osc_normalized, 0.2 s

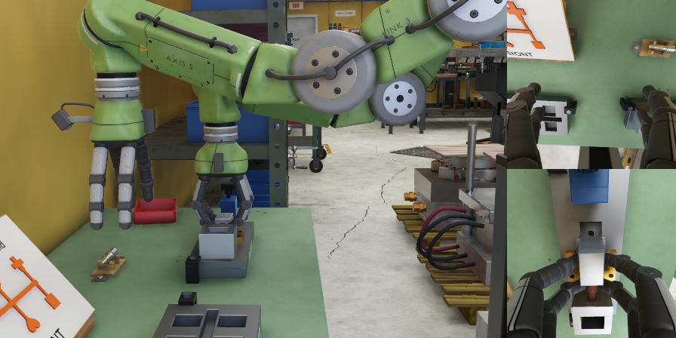R 410 -160 59, 0 1 -100, -100 3 0, 22, tips 18 -18 145, 18 19 146, -18 13 144, -18 -13 144. L 529 70 152, 0 0 -100, 0 -100 0, 126, tips 18 74 147, 18 -74 147, -18 -74 147, -18 74 147. Base. Camera 324 885 353, 3 -98 -18, -100 -3 -2

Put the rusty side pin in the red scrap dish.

[-0.001, -0.081, 0.000, 0.000, 0.000, 0.000, 0.89, 0.000, 0.000, 0.000, 0.000, 0.000, 0.000, 0.000, 0.000, 0.000, 0.000, 0.000, 0.000, 0.000, -0.003, 0.000, 0.000, 0.000, 0.000, -1.00, 0.000, 0.000, 0.000, 0.000, 0.000, 0.000, 0.000, 0.000, 0.000, 0.000, 0.000, 0.000, 0.000, 0.000, 0.000]
